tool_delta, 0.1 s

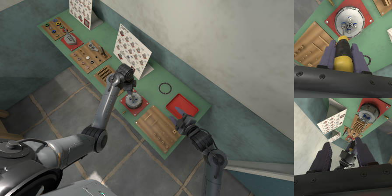R 153 705 208, -38 54 75, -44 61 -66, 52. L -109 795 394, 2 100 -2, 12 2 99, 32. Base. Head 31 67. Camera 1838, 0 92 39, 100 0 0

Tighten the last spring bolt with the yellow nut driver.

R500500500500500500500 L501501500499499444468 B500500500 E499500
